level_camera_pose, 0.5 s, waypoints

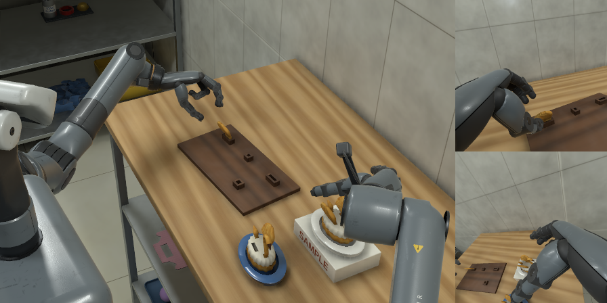R 200 718 829, -40 59 70, 90 11 43, 96, tips 17 -13 122, 29 106 124, 6 107 125, -18 107 121. L -47 928 1357, 56 77 -29, -79 40 -47, 40, tips 17 -18 123, 26 -75 125, 6 -75 125, -13 -40 66. Base. Camera 1029, 0 62 79, 100 0 0
R550679457460559570590511543096t500500500i500500500m500500500r500500500 L488732589556577471421540453040t500500500i500500500m500500500r500500500 B500500500

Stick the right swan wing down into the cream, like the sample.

L488734592559576473423542453040
